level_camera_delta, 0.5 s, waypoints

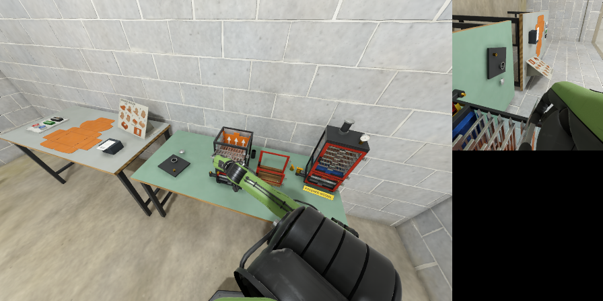R -4 576 562, 27 52 81, -95 1 31, 14, tips 17 26 107, 17 67 108, 7 45 63, -10 38 58. Base. Head -42 42. Camera 1644, 0 67 75, 100 0 0

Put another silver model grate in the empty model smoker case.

R513528537502500499486t501516493i503484492m500500500r500501500 B500500500
